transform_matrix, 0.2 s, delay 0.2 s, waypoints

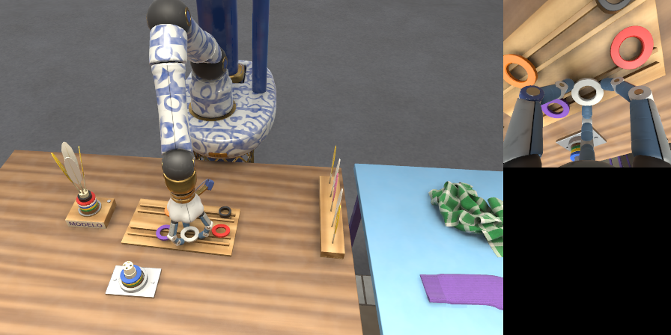R 523 -1 28, 0 0 -100, 90 44 0, 46, tips 0 -31 146, 28 16 147, -26 15 146. Base. Camera 1155 207 885, -72 -5 -69, -7 100 1
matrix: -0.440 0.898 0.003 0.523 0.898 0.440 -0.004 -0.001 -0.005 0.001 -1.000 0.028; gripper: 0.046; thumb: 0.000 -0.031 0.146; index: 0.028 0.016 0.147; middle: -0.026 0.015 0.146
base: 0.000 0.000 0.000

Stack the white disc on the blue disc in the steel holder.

matrix: -0.440 0.898 0.003 0.538 0.898 0.440 -0.004 -0.014 -0.005 0.001 -1.000 0.088; gripper: 0.031; thumb: 0.000 -0.027 0.145; index: 0.022 0.012 0.145; middle: -0.021 0.012 0.145
base: 0.001 -0.001 0.001
